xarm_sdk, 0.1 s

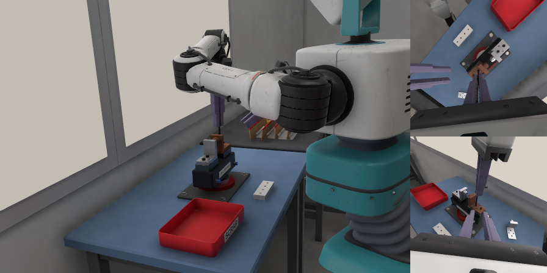R 487 -87 1049, 42 71 -57, 86 -51 0, 24. L 531 1 1061, 0 1 -100, 21 98 1, 4. Base. Camera -344 812 1355, 73 -63 -27, -66 -75 -6
right.set_servo_cartesian([487.2, -87.1, 1049.3, -179.9, -55.0, 59.3])
right.set_gripper_position(163)
left.set_servo_cartesian([530.8, 1.1, 1060.7, 179.5, -0.1, 168.1])
left.set_gripper_position(28)
base.move(0.0, 0.0, 0.0)

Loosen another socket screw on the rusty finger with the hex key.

right.set_servo_cartesian([487.4, -87.1, 1049.1, -179.9, -55.0, 59.3])
left.set_servo_cartesian([530.3, 2.0, 1059.7, 179.5, -0.1, 180.1])
left.set_gripper_position(3)
